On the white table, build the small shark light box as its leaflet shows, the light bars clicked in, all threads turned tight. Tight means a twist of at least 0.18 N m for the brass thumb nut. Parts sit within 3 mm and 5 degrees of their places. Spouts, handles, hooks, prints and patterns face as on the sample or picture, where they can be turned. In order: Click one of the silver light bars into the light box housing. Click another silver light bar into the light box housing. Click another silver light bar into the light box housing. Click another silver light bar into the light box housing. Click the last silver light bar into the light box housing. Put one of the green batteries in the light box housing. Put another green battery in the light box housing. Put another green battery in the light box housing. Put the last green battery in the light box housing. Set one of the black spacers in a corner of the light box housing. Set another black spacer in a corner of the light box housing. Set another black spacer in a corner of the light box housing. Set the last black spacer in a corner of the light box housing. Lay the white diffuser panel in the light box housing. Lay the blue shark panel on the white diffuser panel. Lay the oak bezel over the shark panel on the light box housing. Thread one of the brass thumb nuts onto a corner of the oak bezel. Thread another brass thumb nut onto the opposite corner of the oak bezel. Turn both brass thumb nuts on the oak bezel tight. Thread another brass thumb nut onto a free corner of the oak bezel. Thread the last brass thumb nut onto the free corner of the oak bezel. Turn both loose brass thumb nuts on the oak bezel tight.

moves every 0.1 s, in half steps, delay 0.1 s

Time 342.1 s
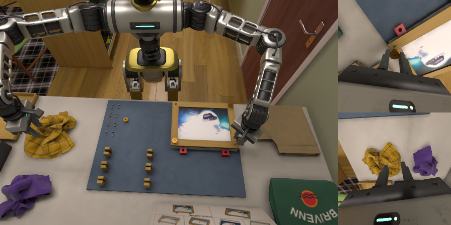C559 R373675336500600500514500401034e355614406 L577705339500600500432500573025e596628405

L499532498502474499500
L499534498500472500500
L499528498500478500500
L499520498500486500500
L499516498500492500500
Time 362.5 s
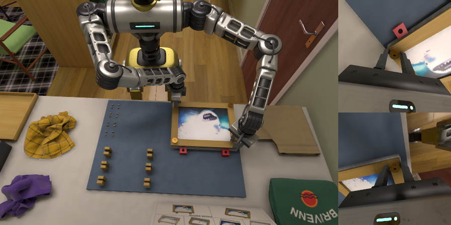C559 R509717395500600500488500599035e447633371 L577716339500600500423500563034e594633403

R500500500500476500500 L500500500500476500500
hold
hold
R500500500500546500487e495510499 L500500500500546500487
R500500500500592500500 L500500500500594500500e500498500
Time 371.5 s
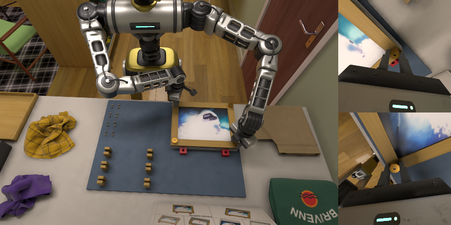C559 R509717396501600500472500404026e441652373 L576716339500600500546500411025e594633403

R497498499501534502500 L505498504502534499500
R497498499500540500500 L505498504502538499500
R497498499500564500500 L505498504500562500500e501492497
R497498499500590500500 L505498504500590500500
R497498499500602500500 L504498502502602499500
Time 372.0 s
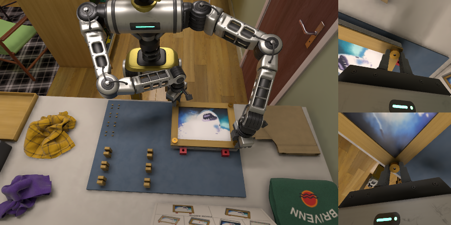C559 R509717395500600500425500434026e440656375 L576716339499600500491500400025e594632402

R497498499500606500500 L504498502501604497500
R498498501502606499500 L504498502499606498500
R498498501502606499500e492538523 L504498502500606500500
R498498501500606500500 L504498502500606500500
R498498501500606500500 L503498501500606500500
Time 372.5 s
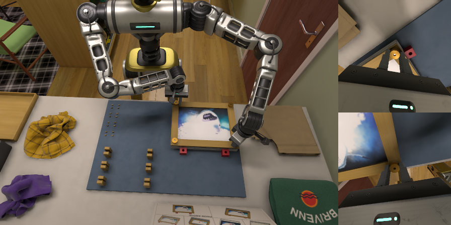C559 R509717395500600500403500525026e438665380 L577716339500600500413500452025e594632403

R500498500502606499500 L503498501500606500500
R500498500502598499500 L503498501500598500500
R500498500500562500500 L503498501500562500500
hold
R500498500500504500500
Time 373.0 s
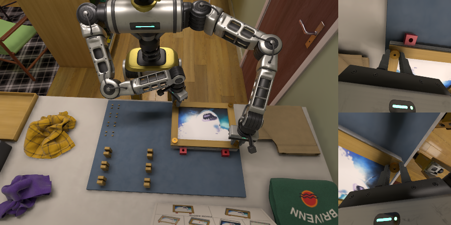C559 R509717396500600500439500579026e438671385 L577716339500600500401500516025e594633403

R500498500500494500510 L500498500500494500510
R500498500500458500509 L500498500500456500509
R500498500500418500500 L500498500500416500500e500494500
R500498500500398500500 L500500500500398500500
R500498500500394500500 L500500500500396500500
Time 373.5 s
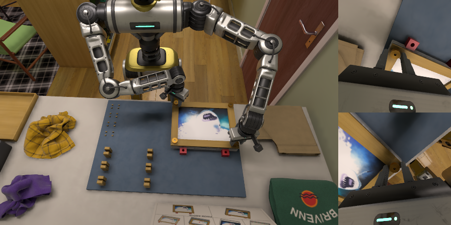C559 R509717395500600500413500549035e438668383 L577716339500600500403500476034e594632403

R500500500500394500500 L500502500500394500500
R500500500500394500500 L500500500500394500500
R500500500500394500500 L500500500500394500500
R500500500500394500500 L500500500500394500500e500494500
R500500500500394500500 L500500500500394500500
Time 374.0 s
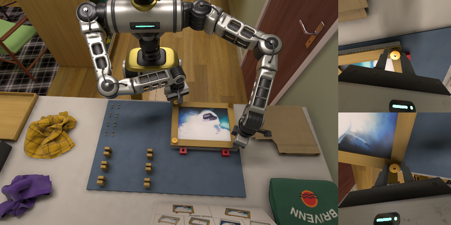C559 R509717395500600500416500446035e439657376 L577716339500600500475500403034e594632403

R500500500500394500500 L500498500500394500500
R500500500500396500500 L500500500502394499500
R500498500500396500500e504480491 L500500500502394499500
R498498501500394500500 L498500501499394498500
R500500500500394500500 L498500501499396498500e501494497
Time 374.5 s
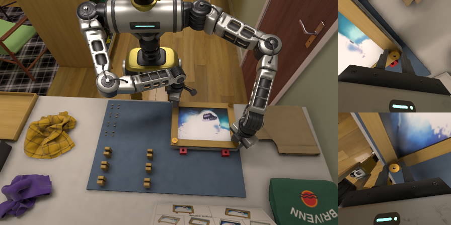C559 R508717395500600500487500401035e441651373 L577716339500600501559501419034e594633402

R500500500500394500500 L500500500500396500500
R500500500502402499500 L501498497500400500500
R500498500500438500500 L502500499500436500500
R500500500500476500500 L501500502
hold
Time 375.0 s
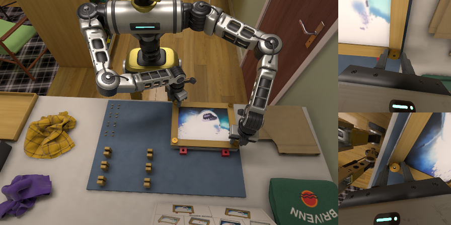C559 R509717395500600500560500420035e442646372 L577716339500600501598500483034e594632402

L500500500500500500500
hold
R500500500500508500487 L500500500500508500487
R500500500500544500500 L500500500500544500500
R500500500500584500500 L502500499500582500500
R500500500500604500500 L500500500500602500500
